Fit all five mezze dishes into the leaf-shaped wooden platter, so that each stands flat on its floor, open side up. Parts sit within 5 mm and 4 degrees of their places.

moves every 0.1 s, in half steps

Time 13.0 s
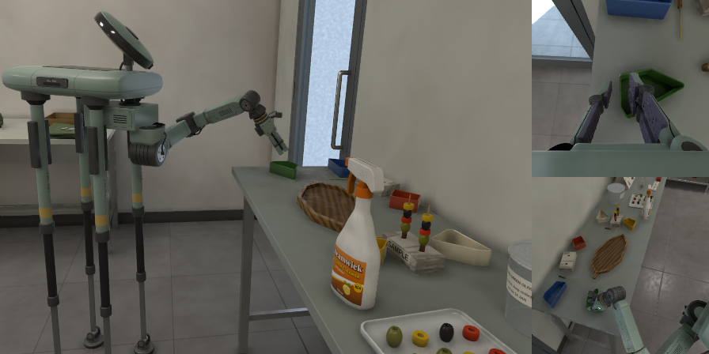C516 R523595706557580516527500404027e417580742

R505504503501498498500
hold
hold
R500500500
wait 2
R500504500
R503526499
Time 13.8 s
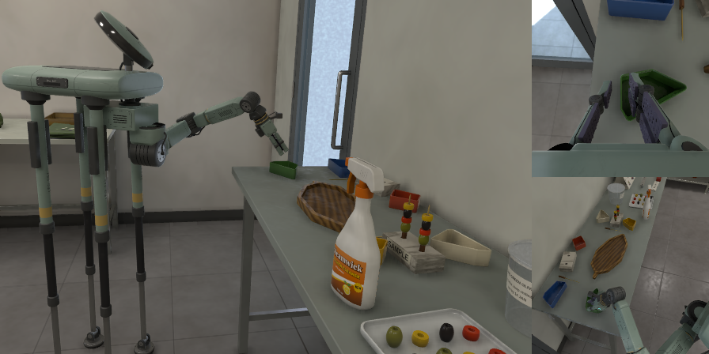C516 R523595706558580517527500404027e417580742

R505546499
R504548498
R500538500
R499530502
R500526500
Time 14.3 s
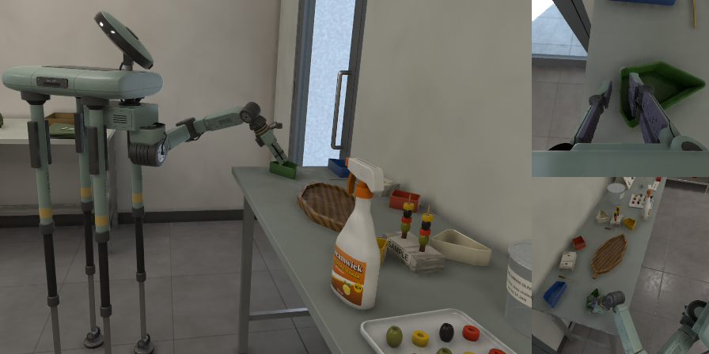C516 R524606706558580517527500404027e416586743

R501518498
R500514500
hold
hold
hold
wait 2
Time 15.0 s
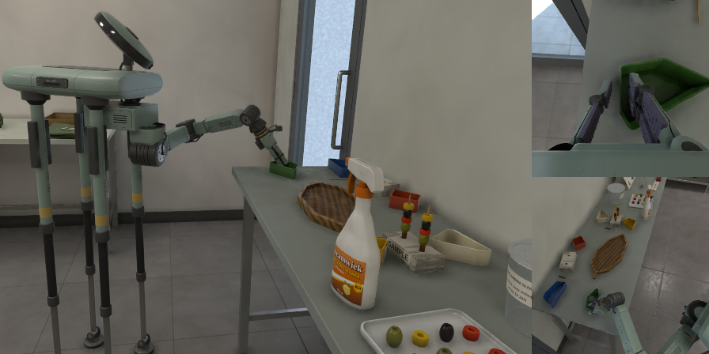C516 R524609706558580517527500404027e416587743

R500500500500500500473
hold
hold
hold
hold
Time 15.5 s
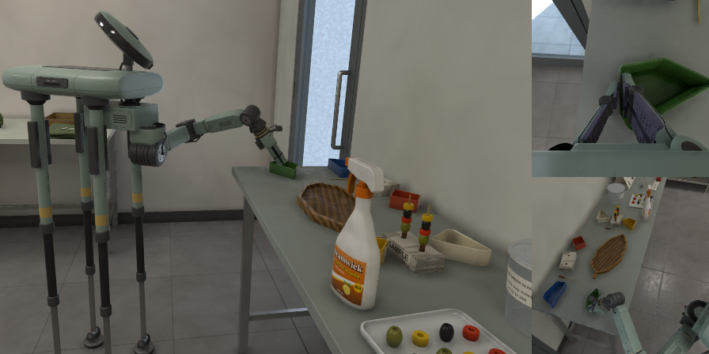C516 R524609706558580517527500404004e416587743

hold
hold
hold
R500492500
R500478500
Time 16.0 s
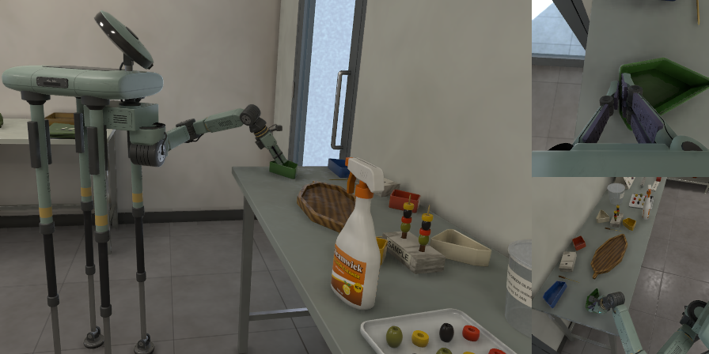C516 R524608706558580517527500404003e416587743

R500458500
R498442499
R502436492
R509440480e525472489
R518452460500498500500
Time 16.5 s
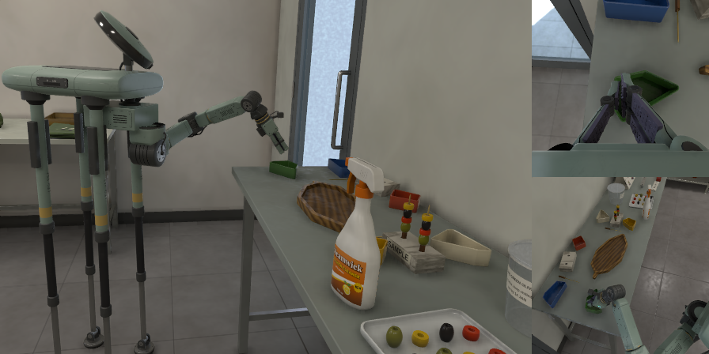C516 R525593703558580516527500404000e420579741

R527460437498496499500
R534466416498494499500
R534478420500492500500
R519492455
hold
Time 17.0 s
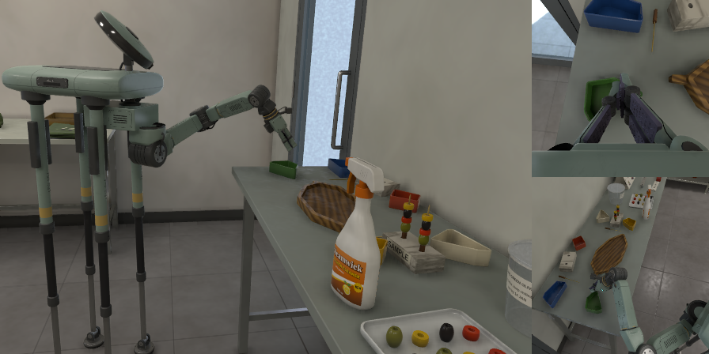C516 R531587687557580519532500405000e434570732

hold
R500500500
hold
R500500500500500500528
hold
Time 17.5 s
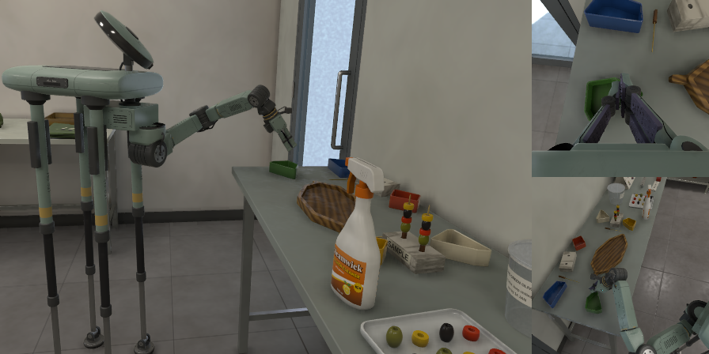C516 R531587687557580519532500405003e434570733

hold
hold
hold
hold
R500496500
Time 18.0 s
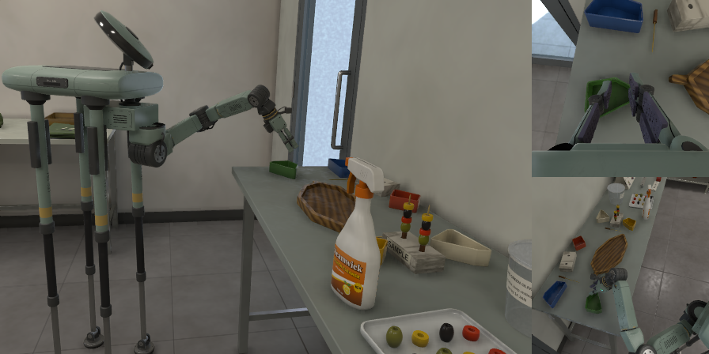C516 R531587687557580519532500405028e434570733

R500484500500504500500
R500474500500508500500
R499470502500514500500
R496474502500522500500
R496482502500528500500
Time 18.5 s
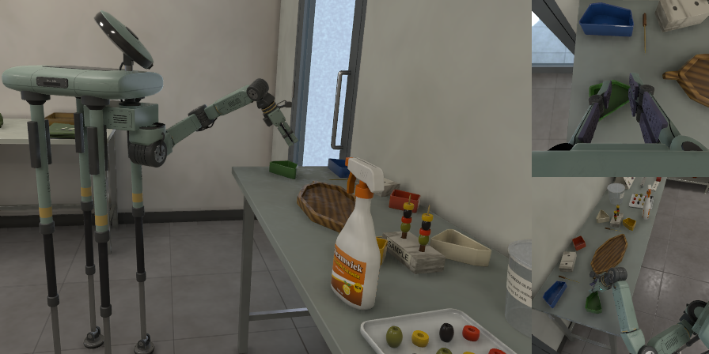C516 R531581687559580513522500402028e433570733

R496488502500532500500
R495494501500536500500
R495500501500536500500
R494504503500536500500
R492508502500536500500
